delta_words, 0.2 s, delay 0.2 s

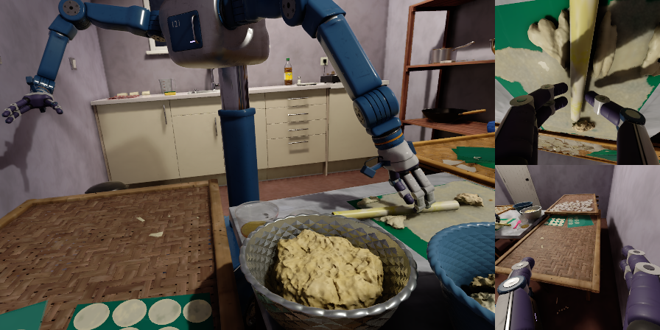R -718 73 975, 36 37 -86, -93 3 -38, 126, tips 0 -75 146, 12 74 147, -12 74 147. L 360 291 601, 40 91 -9, -8 13 99, 25, tips 0 20 143, 12 -22 145, -12 -22 145. Camera 321, -2 29 96, 100 6 0

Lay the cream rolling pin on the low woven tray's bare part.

R right 0i500500500m500500500 L right 2 down 6 tipaway 0 open 10t500507502i500497501m500497501
